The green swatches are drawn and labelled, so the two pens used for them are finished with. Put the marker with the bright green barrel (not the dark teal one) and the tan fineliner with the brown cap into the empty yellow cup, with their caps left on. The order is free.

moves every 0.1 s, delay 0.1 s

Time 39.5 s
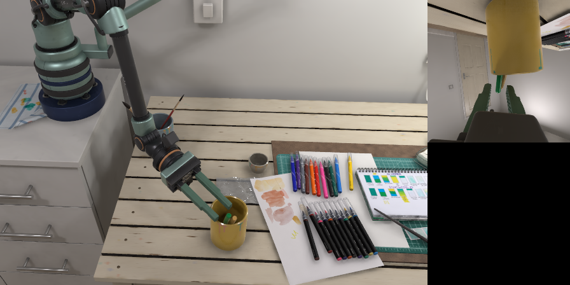C541 R505645366569521431572482566026

hold
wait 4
R497492503
R494482506
R491474509
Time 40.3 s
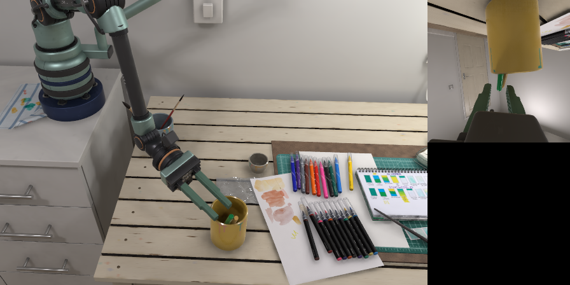C541 R504643366569521431572482566026

R489470511
R491472509500500499500
R496480506502500498500
R505488507509500495500
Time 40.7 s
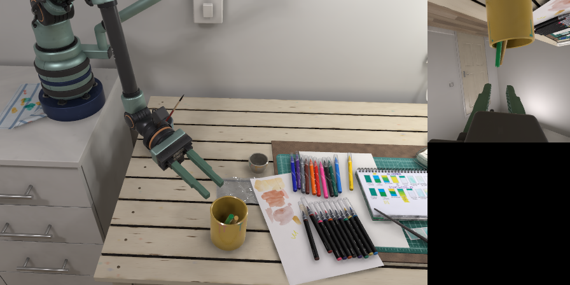C541 R500631370569521431572481566026

R514493510518501491500
R523497514528503487500
R528499519537506484500
R532499522543509482500
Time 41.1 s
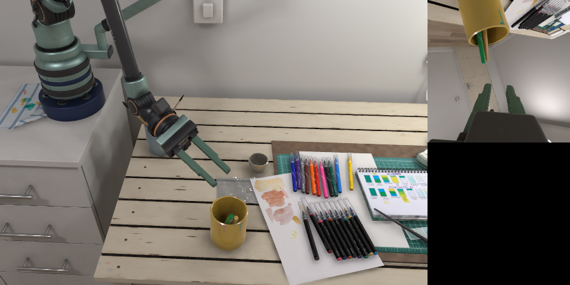C541 R505628375570530435570457557026

R533500524546513482500
R532501523547517484500
R530502520546521486540
R526506515543523489540
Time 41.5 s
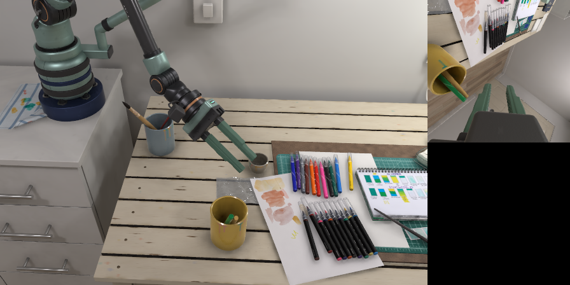C541 R519628384569551449559419500026

R523511511540525491540
R523522506540529492524
R524533504540534493500
R524542502539537495500
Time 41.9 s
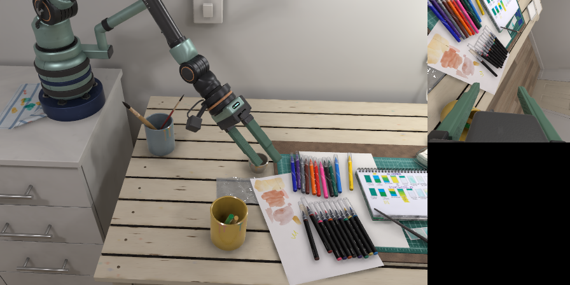C541 R529633389561569461534433433066

R524546501536538497500
R521544500530535498500
R518540499524531499500
R514532499518525500500
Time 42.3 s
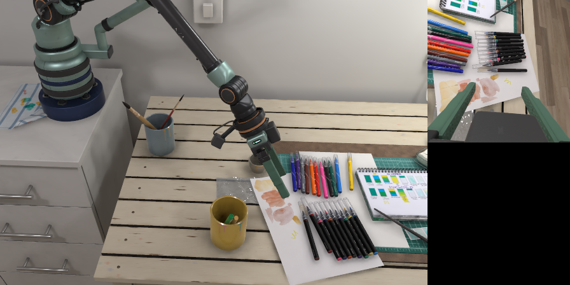C541 R539652389546585473484478404080

R511524500512518500500
R506513500506510500500
R502505500502504500500
hold
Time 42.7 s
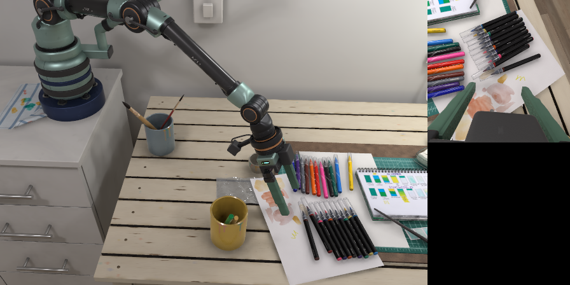C541 R544662389538590478458496409080

R501500500500500500500
hold
R500500500
hold
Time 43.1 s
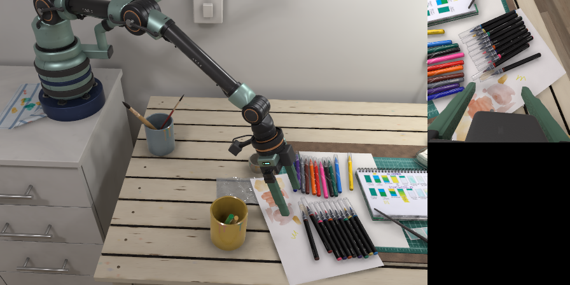C541 R544662389538590478457496410080

R498502496
R496505490499501499500
R493508483499502498500
R491511478498503498500
R491513479498503498500
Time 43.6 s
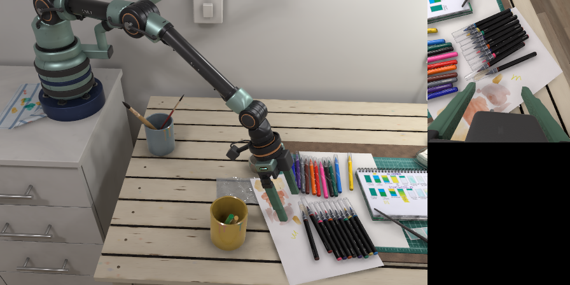C541 R543664385539589477455496411080

R493513484499503498500
R496512489
R499512495
R501510498
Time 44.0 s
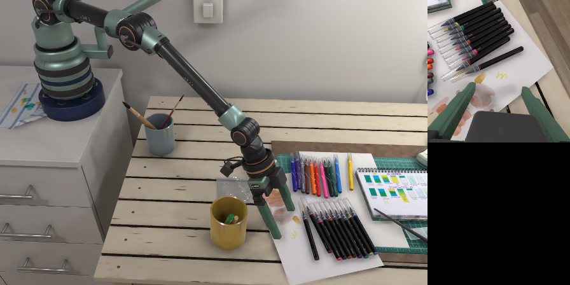C541 R540670378540588473452495413080

R501508499
R501505499
R500505499499499500500
R503504499498499498500
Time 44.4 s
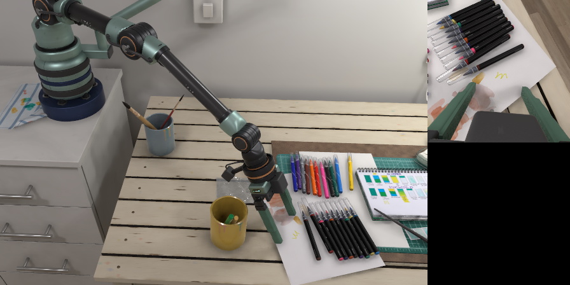C541 R541672377540588473452495413080

R508504499497499496500
R510504500497499495500
R510504503497498496500
R509504507498497498500
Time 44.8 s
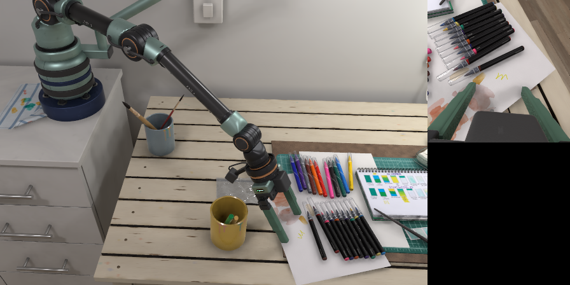C541 R545672378545584471453495412080

R507504511499497499500
R505505515501497502500
R502505518502497504500
R499505518502497505500
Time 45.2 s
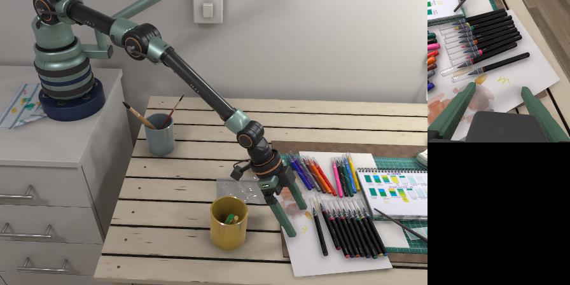C541 R549672382548583471456495411080

R498505515502497505500
R497505510502498504500
R497505505
hold
